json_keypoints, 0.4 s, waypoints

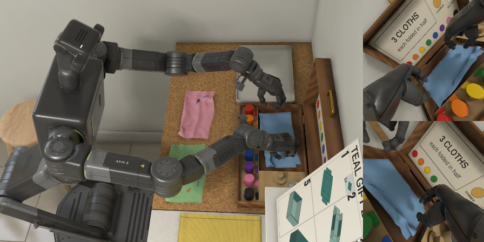R 755 -20 47, 22 0 -98, 89 41 20, 25, tips 15 27 124, 24 66 125, 7 67 125, -10 40 67, -21 39 60. L 710 171 93, 7 0 -100, -97 24 -6, 25, tips 15 -27 124, 24 -66 126, 6 -66 125, -10 -41 66, -21 -39 59. Base. Camera 602 -1018 1433, -12 63 -77, 99 9 -8
{"right": {"points": [728.4, -19.5, 164.1, 735.2, -28.8, 42.6, 774.9, -10.5, 51.6], "thumb": [14.9, 26.9, 124.0], "index": [23.7, 66.3, 125.4], "middle": [6.6, 66.8, 125.2], "ring": [-9.9, 40.1, 66.5], "little": [-21.1, 39.5, 59.6]}, "left": {"points": [702.1, 170.3, 212.3, 688.6, 176.1, 91.2, 731.8, 165.4, 94.1], "thumb": [15.2, -26.8, 124.2], "index": [23.6, -66.4, 125.8], "middle": [6.3, -66.4, 124.9], "ring": [-10.3, -40.6, 65.9], "little": [-21.1, -38.8, 59.4]}, "base": [0.0, 0.0, 0.000]}

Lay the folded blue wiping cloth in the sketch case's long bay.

{"right": {"points": [713.1, -21.5, 163.2, 698.7, -31.1, 42.3, 739.8, -12.6, 44.4], "thumb": [15.5, 26.4, 123.9], "index": [23.5, 67.1, 125.5], "middle": [6.5, 66.3, 125.4], "ring": [-9.9, 40.2, 66.1], "little": [-20.8, 39.5, 59.8]}, "left": {"points": [702.2, 170.2, 212.1, 688.8, 176.0, 90.9, 731.8, 165.3, 93.8], "thumb": [15.2, -26.9, 124.2], "middle": [6.2, -66.3, 124.9], "ring": [-10.3, -40.6, 66.0], "little": [-21.3, -38.8, 58.5]}}
